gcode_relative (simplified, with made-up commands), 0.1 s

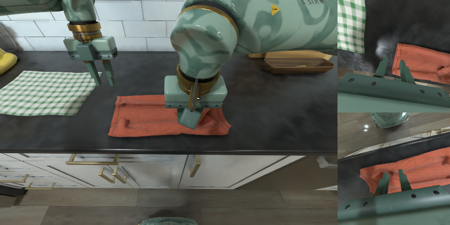R 394 -48 245, 11 -1 -99, 0 100 -1, 27. L 524 201 264, -15 0 -99, 0 -100 0, 33. Base. Head 0 50. Camera 192 0 508, 64 0 -77, 0 -100 0

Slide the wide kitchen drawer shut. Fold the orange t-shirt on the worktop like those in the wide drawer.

T1 G91 G1 X0.0 Y17.2 Z0.2 A0.1 B-0.8 C0.0 S30.5
T2 G91 G1 X1.0 Y-1.5 Z-1.2 A0.0 B0.2 C0.0 S32.7
